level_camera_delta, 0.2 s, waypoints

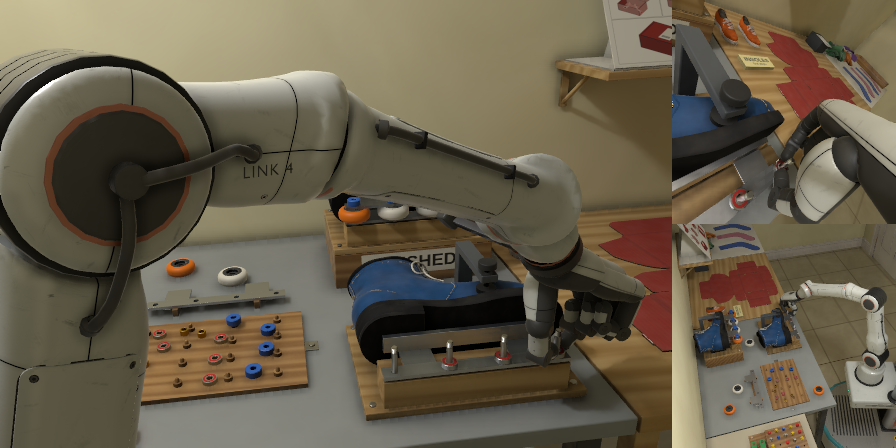R 273 452 618, 1 100 1, 80 -1 60, 5, tips 25 47 155, 26 82 157, 9 64 89, -15 61 80, -31 59 72. Base. Camera 516, -2 38 93, 100 5 0

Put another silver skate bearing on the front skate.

R499499500500500500495t500499499i500500499m500500501r500500500l501500500
